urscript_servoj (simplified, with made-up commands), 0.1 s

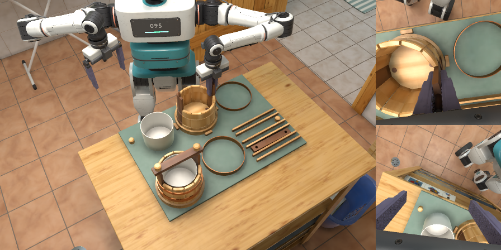R joints 115 49 -81 118 -61 106 29, 340 -190 279, 0 0 -100, -71 70 0, 128. L joints 108 61 -97 132 -78 91 -80, 329 225 148, 0 0 -100, -49 87 0, 11. Torso joints 385. Base. Camera 1320 127 1282, -58 -1 -81, 2 100 -2
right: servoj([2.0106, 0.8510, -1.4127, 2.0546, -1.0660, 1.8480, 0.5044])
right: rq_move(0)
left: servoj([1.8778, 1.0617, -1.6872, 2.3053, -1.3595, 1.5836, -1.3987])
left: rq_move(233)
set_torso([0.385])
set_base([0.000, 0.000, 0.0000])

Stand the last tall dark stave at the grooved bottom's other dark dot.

right: servoj([2.0324, 0.8529, -1.4408, 2.0591, -1.0596, 1.8312, 0.3233])
left: servoj([1.8952, 1.0595, -1.6726, 2.2986, -1.3337, 1.6001, -1.4005])
left: rq_move(195)
set_torso([0.386])
set_base([0.000, 0.000, 0.0001])
